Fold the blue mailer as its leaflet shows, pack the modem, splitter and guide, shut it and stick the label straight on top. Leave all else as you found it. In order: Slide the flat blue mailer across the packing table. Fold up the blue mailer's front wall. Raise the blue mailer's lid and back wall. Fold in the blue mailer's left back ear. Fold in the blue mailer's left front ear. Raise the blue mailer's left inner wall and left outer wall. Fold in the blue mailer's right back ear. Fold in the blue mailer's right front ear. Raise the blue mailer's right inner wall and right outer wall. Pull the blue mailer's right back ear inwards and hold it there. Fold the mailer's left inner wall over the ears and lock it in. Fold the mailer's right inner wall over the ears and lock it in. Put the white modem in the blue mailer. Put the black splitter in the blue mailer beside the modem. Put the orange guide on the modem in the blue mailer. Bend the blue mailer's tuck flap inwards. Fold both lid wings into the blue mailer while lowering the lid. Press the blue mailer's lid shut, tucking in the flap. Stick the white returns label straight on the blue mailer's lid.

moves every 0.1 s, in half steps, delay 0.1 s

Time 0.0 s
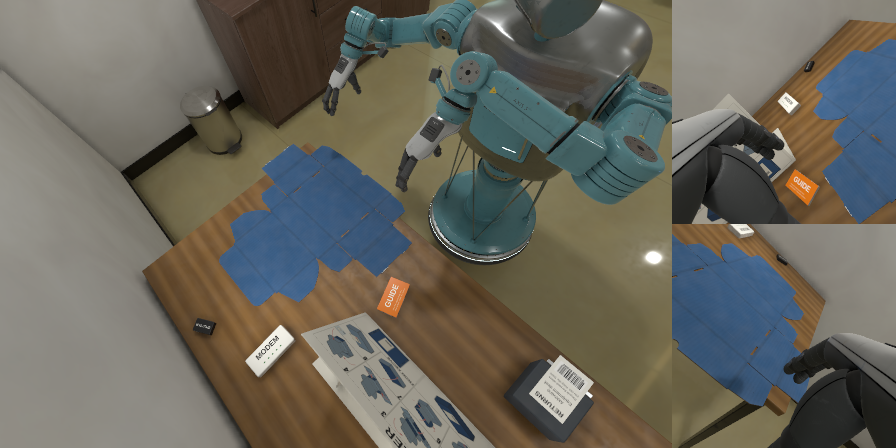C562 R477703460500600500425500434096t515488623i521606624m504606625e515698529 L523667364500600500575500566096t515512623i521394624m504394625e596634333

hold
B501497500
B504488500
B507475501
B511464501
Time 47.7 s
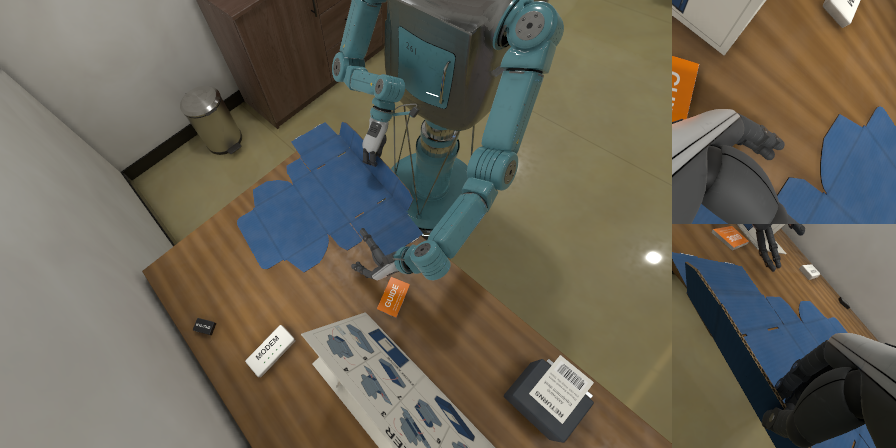C562 R497728420498600497443496418000t516540624i522557625m505551624e479706502 L485721339434521572525415547096t515512623i522394624m504394626e568686374

R475418478489500507500e484480463 L496514499
R475418478489500507500e483478461 L495514497
R475420478489500507500e483476459 L493514498
R483440482493500506500 L496510499
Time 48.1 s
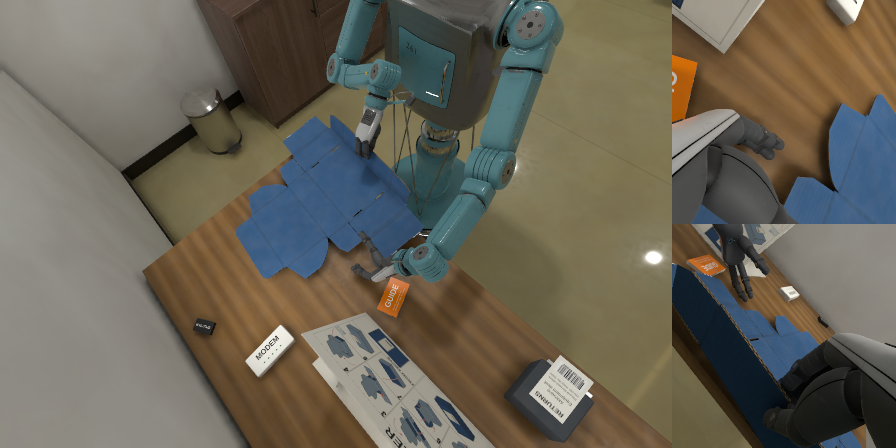C562 R492712415493599489443487419000t516541623i522557625m505551624e475702495 L484724339434521572525415547096t515512623i522394624m504394626e566685374

R492472492497500503500 L498506501499500498500
hold
hold
L497500503
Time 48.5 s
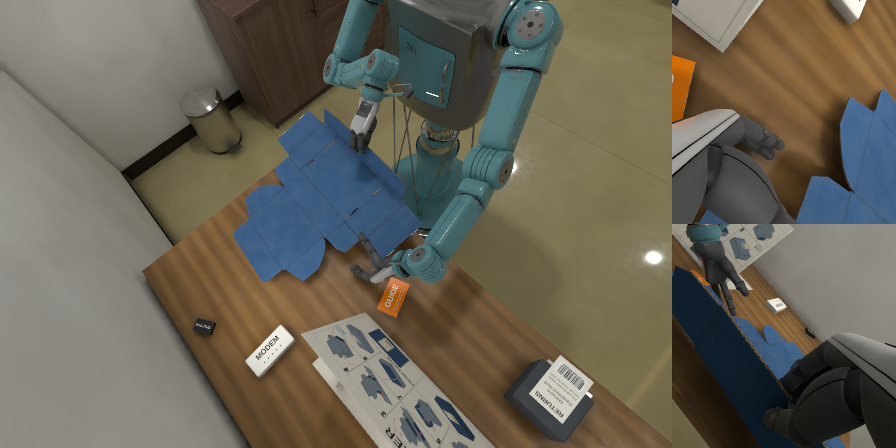C562 R490704413490599486444483419000t516541623i522557625m505552624e473699491 L483726338434521572524415547096t515512623i522394624m504394626e565684374

R499500502500496500500 L475500523
R495500505500494500500 L453500546
R494500508500492500500 L440500560
R493500506500492500500 L438502561
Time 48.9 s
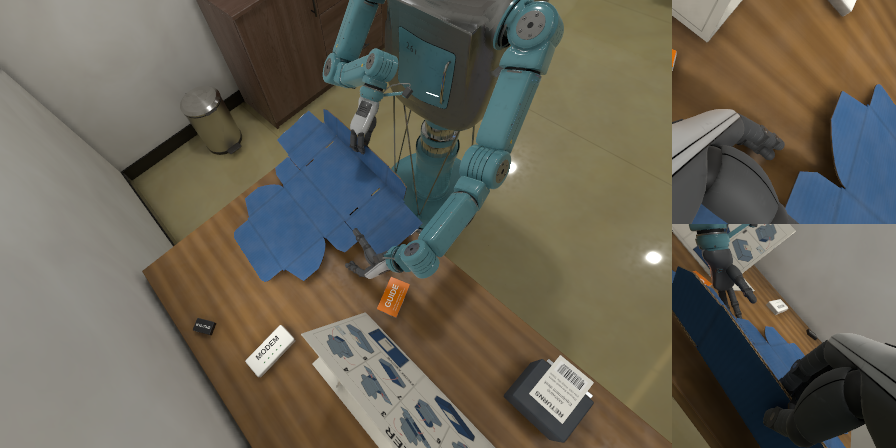C562 R489704413490599486445483418000t516541623i522557625m505551624e472699492 L478726343434521572524415547096t515512623i522394624m504394626e563686376

R493500506500492500500 L439502558
R493500506500494500500 L439502558
R494498508500494500500 L439500558
R496504507500492500500 L445500555
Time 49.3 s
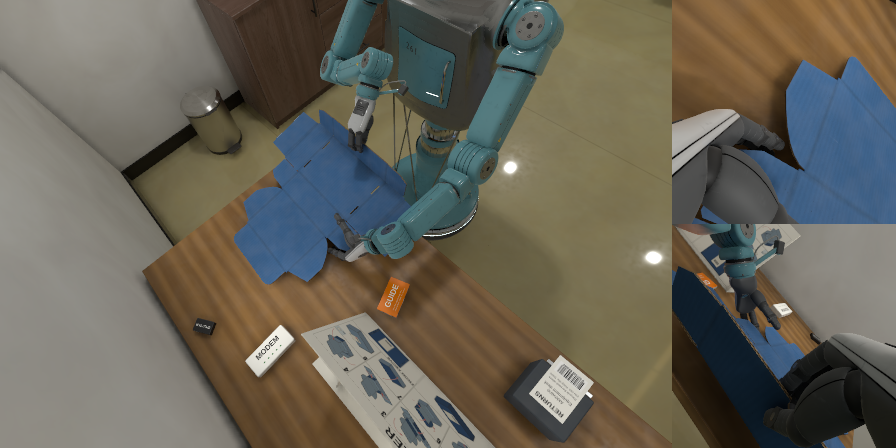C562 R488704414491599486450483415000t516541623i522557625m505551624e470699494 L465726356434521572524415547096t515512623i522394624m504394626e557689382

R497532503503494497500 L465500537
R499560498507498494500
R499576496511500493500t499512496i499489496
R499578496511500495500
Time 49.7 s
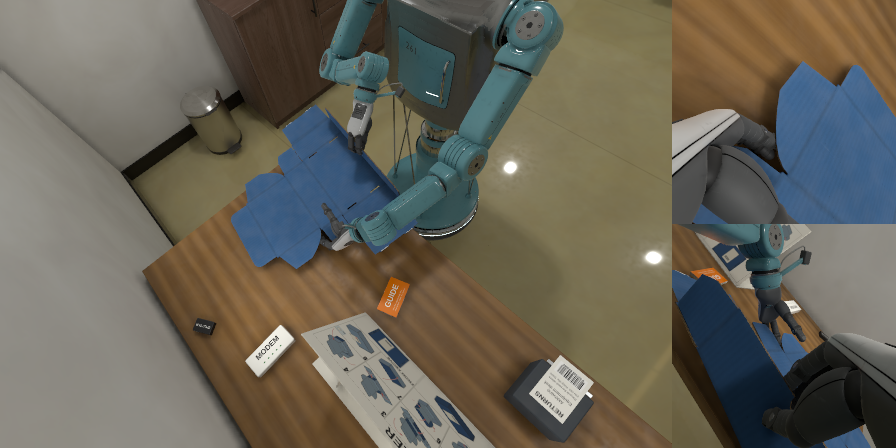C562 R487710416494599489452487413000t517540623i521557625m505550624e470700499 L458726363434522572524415547096t515512623i521394624m504394625e553689386

R499576496509500495500
R499572498509500495500m500499500e506506515 Li500501500
R499546498505500496500e500502508
hold
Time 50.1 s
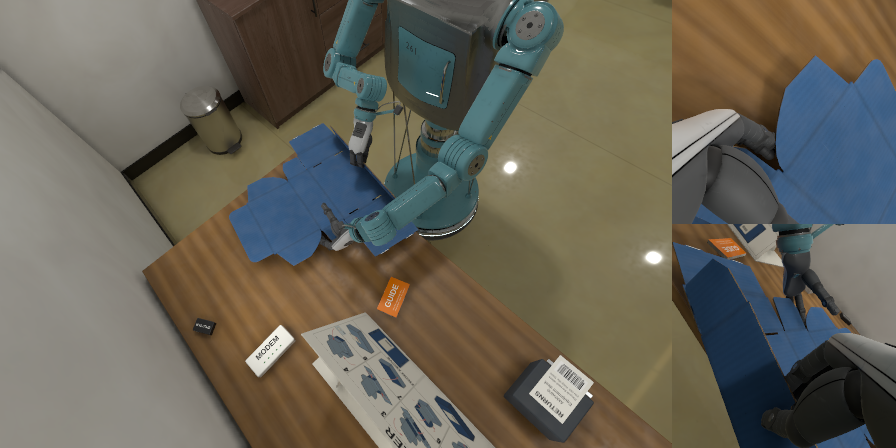C562 R488726416498600497452496412000t517539624i521556625m505550624e472703503 L458726363435522572524415547096t515512623i521394624m504394625e553689386

L501502502
R499500498
Rt498512496i499491497
Rt499505498i500496499
Rt500499500i501500500m500501500
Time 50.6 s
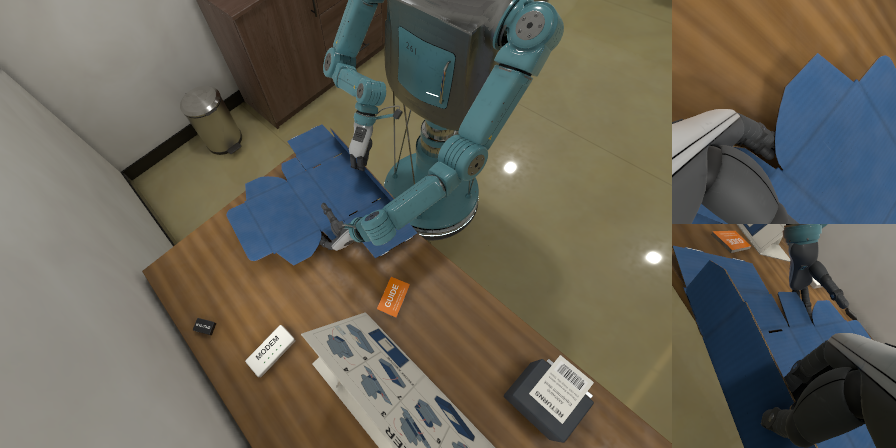C562 R488729416499600498452497413000t517539624i521556625m505550624e472703503 L457726363434522572524415547096t515512623i521394624m504394625e553689386

Ri500501500 Li500501500
R499500498t500499500i500502500m500502500
Rt500500499i500503499m500503500 Li500501500
Rt500498499i500504500m500505500
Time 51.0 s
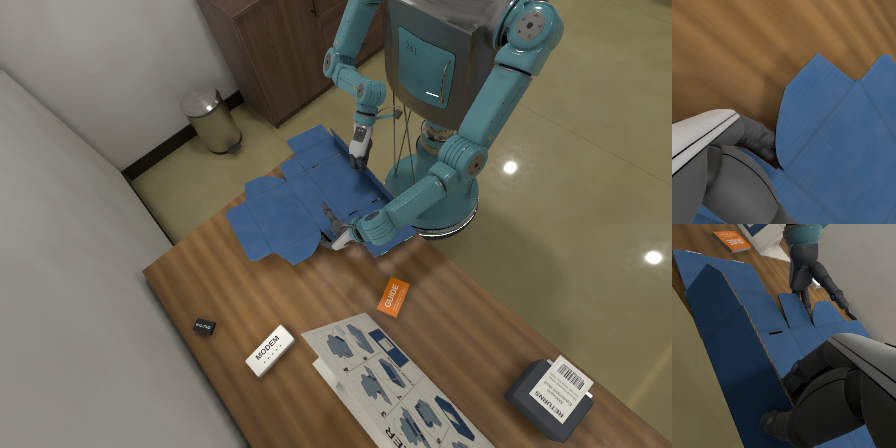C562 R488728416498600497452497412003t517536625i521557625m505551624e472703503 L457726364434521572524415547096t515512623i521395624m504394625e553689386

Rt499491499i500510500m500514501
Rt499484500i500515501m500516501 Lm500500499
Rt499478499i500518500m500517501 Li500502501
Rt499474498i500518500m500519501 Li500504502
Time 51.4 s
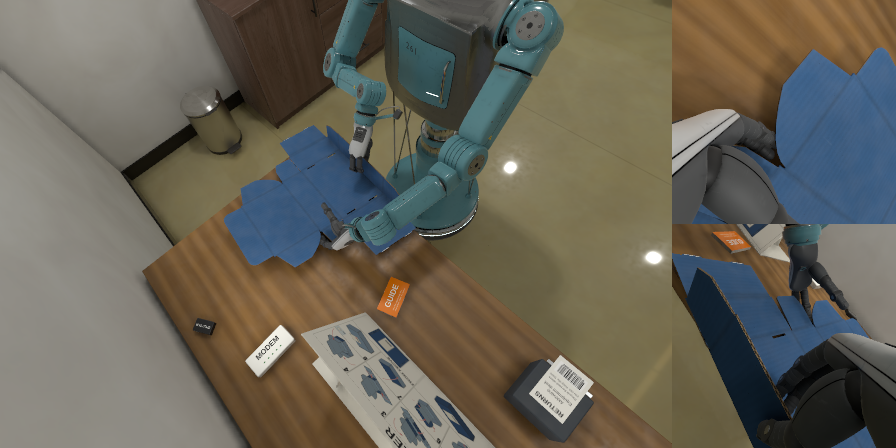C562 R488729416498600497452497412025t516526624i521568625m505563624e472703503 L457726364434521572524415547096t515512623i521395624m504394625e553689386

Rt499479499i500518500m499520501 Li500505502m500500501
Rt499486500i500517500m499520500 Li500506501m500500501
Rt500489501i500517500m500519500
Rt500488500i500512500m500518500
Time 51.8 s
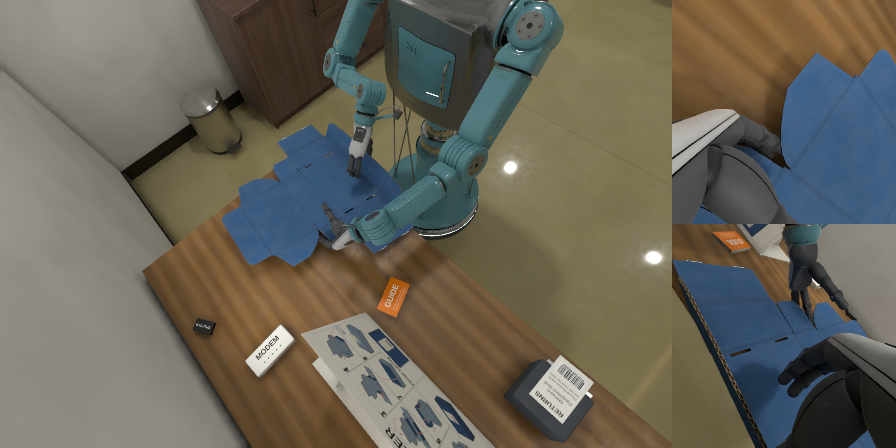C562 R487729416498600497452497412075t515500623i521591626m504588626e472703503 L458726364434521572524415547096t515512623i521400626m504394625e553689386

Ri500508498 Li500502501
Rm500506499 Li500502501
Li500503501
hold
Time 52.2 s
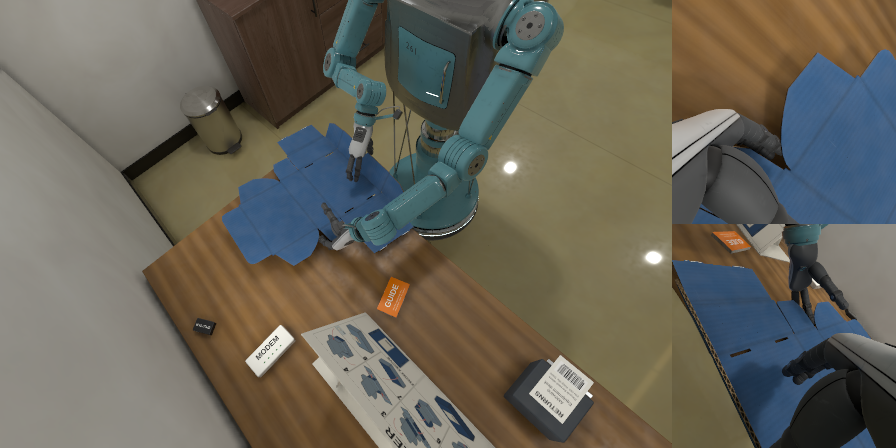C562 R488729416498600497452497412096t515488623i521602625m504605626e472703503 L458726364434521572524415547096t515512623i521402626m504394625e553689386

hold
hold
hold
hold
R499484498498488501500
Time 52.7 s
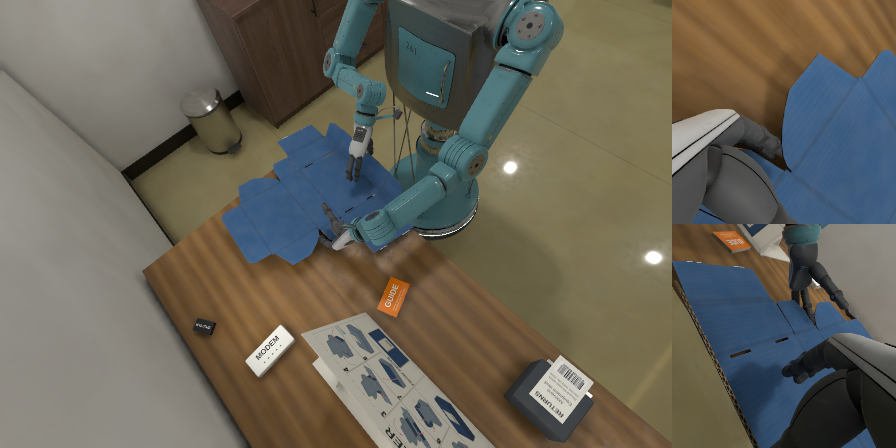C562 R488729416498600497452497412096t515488623i521601626m504606625e472703503 L458726364434521572524415547096t515512623i521404626m504394625e553689386

R498462499498474501500
R495450497496466501500
R495450497497462503500
R491460496497462505500
